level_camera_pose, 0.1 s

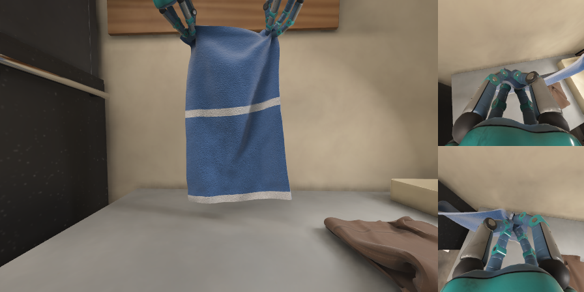R 136 -285 439, -26 55 79, 67 70 -27, 5, tips 0 -4 120, 13 0 122, 0 14 124, -4 0 127. L -80 -281 456, 38 56 74, 68 -71 19, 1, tips 0 10 124, 8 0 126, 0 -5 127, -7 0 124. Base. Head 0 3. Camera 1038, 0 5 100, 100 0 0
R534429360474555579567570473005t500500500i500500500m500500500r500500500 L480430364538556574568429519001t500500500i500500500m500500500r500500500 B500500500 E500500

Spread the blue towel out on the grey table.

R534429360474555579567570473000t500519486i470500477m500463470r542500463 L480430364538556574568429519000t500472479i462500464m500543463r537500467
